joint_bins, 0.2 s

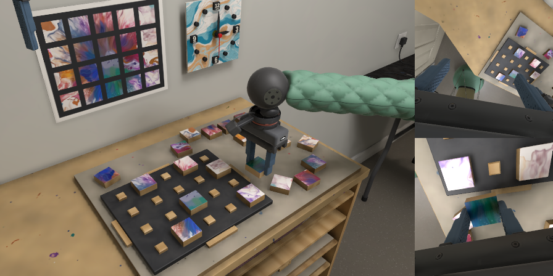R joints 86 79 -78 121 93 -98 -36, 613 -471 82, 0 -1 -100, 98 -22 0, 47. L joints 119 9 -92 59 -66 106 -128, 872 -67 431, 0 0 -100, 0 -100 0, 110. Torso joints 560. Camera 334 146 611, 48 -68 -56, -81 -58 1

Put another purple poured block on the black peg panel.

132 117 123 132 128 128 211 95 128 128 128 129 128 128 128 255 129
